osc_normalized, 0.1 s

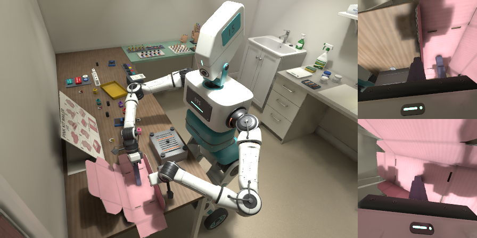R 492 39 16, 8 51 -86, -10 -85 -51, 0. L 410 102 56, -5 -47 -88, 99 -12 0, 0. Base. Camera 675 640 953, -43 -64 -64, -85 52 5

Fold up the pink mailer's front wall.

[0.000, 0.000, 0.000, 0.000, 0.000, 0.000, 1.00, -0.008, 0.001, -0.002, 0.000, 0.000, 0.000, 1.00, 0.000, 0.000, 0.000]
